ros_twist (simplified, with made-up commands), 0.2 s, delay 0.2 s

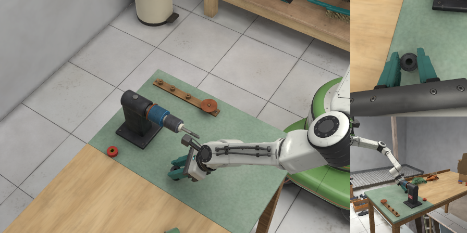R 772 -357 46, 25 -68 -69, -94 -35 0, 32. Base. Camera 1308 82 1256, -47 -37 -80, -58 82 -4

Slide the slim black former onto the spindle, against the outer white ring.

twist: {linear: {x: 0.000, y: 0.001, z: 0.036}, angular: {x: 0.00, y: 0.00, z: 0.00}}
gripper: {position: 0.000}
cmd_vel: {linear: {x: 0.000, y: 0.000}, angular: {z: 0.00}}
